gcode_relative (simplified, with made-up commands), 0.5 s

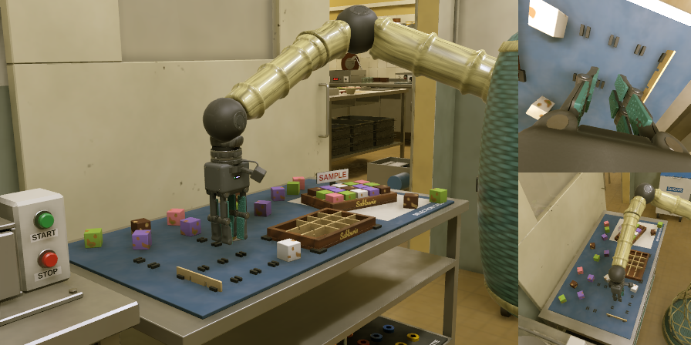R 642 214 83, -1 0 -100, 16 99 -1, 30. Camera -28 1115 427, 54 -82 -19, -84 -55 -2

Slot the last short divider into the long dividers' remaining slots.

G91 G1 X13.2 Y95.2 Z-8.9 A-0.2 B-0.3 C-0.5 S30.0
